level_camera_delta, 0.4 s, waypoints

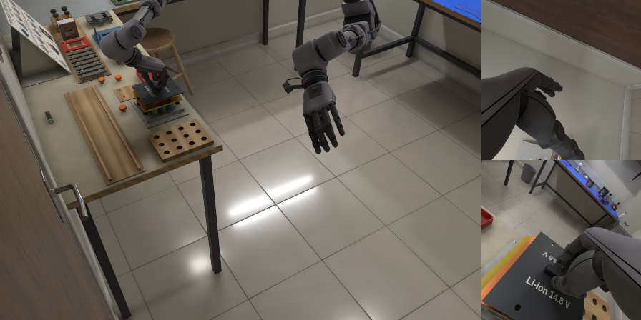R -316 862 1303, 4 100 -2, 86 -3 51, 7, tips 15 37 124, 21 59 126, 5 59 125, -12 42 56, -28 40 52. L 192 699 804, 39 78 -49, 32 39 86, 96, tips 15 12 123, 26 -105 124, 5 -106 125, -16 -106 122, -40 -102 103. Base. Camera 1778, -1 69 73, 100 2 0

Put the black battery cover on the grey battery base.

R490511518503500501493t502512496i500494498m500494498r500500500l500500500 L500500500 B500500500
